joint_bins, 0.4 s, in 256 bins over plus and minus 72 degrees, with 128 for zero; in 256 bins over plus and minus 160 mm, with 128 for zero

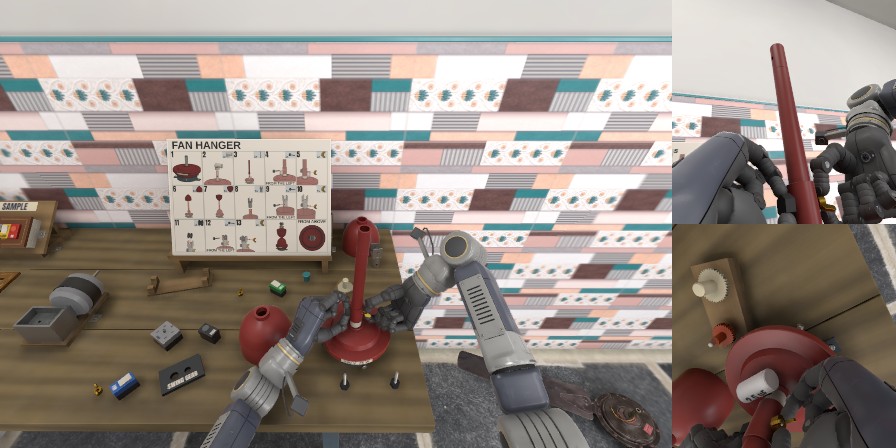R joints 17 45 -25 65 62 -106 89, 517 -56 854, -29 94 -19, 15 -15 -98, 2, tips 18 35 106, 18 58 109, 7 45 62, -10 43 56, -22 42 51. L joints 25 10 -43 73 146 -42 -117, 533 -28 859, 54 -81 -22, -37 1 -93, 6, tips 15 -30 109, 19 -58 108, 6 -45 63, -10 -43 56, -22 -41 51. Torso joints 501. Base. Head 0 36. Camera 113 0 1379, 81 0 -58, 0 -100 0

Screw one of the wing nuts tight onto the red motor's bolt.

138 113 122 161 110 145 105 20 127 124 129 127 134 129 128 127 130 128 127 129 128 127 129 141 122 118 146 89 151 180 0 128 128 128 128 127 130 128 128 128 128 128 128 128 128 128 128 129 128 128 128 128
